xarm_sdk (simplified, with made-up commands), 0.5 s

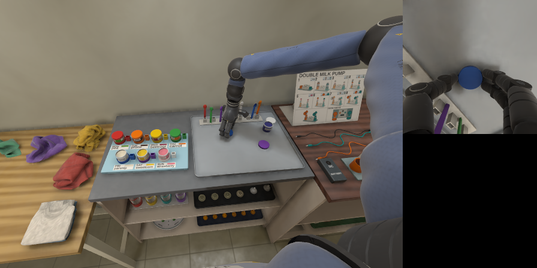R 762 -354 26, 0 1 -100, -69 73 1, 52, tips 0 -38 177, 15 36 178, -15 37 178. Base. Head -15 46. Camera 135 -28 720, 67 -18 -72, -26 -97 0
arm.set_servo_cartesian([762.1, -353.9, 26.3, 179.5, 0.4, -136.7])
arm.set_gripper_position(288)
arm.move_thumb(0.0, -37.7, 176.7)
arm.move_index(15.2, 36.3, 178.4)
arm.move_middle(-15.2, 36.5, 178.0)
base.move(0.0, 0.0, 0.0)
head.move(-15.2, 46.0)

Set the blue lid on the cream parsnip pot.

arm.set_servo_cartesian([762.2, -354.4, 26.6, 179.5, 0.4, -136.7])
arm.set_gripper_position(184)
arm.move_thumb(0.0, -31.6, 176.0)
arm.move_index(15.2, 31.1, 177.5)
arm.move_middle(-15.2, 32.2, 178.0)
base.move(-0.1, 0.0, 0.0)
